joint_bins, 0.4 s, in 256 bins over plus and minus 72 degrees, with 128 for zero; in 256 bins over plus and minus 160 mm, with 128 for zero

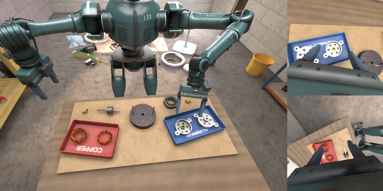R joints 96 66 -77 101 -84 109 -43, 432 -358 224, 0 0 -100, -98 20 0, 77. L joints 113 53 -123 115 -115 49 -121, 530 208 124, 57 -14 -81, -24 -97 0, 91. Torso joints 340. Base. Camera 833 -47 633, -63 10 -77, 11 99 4

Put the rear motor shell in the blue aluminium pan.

128 128 128 128 128 128 128 179 141 124 129 123 168 149 105 211 129 128 128 128
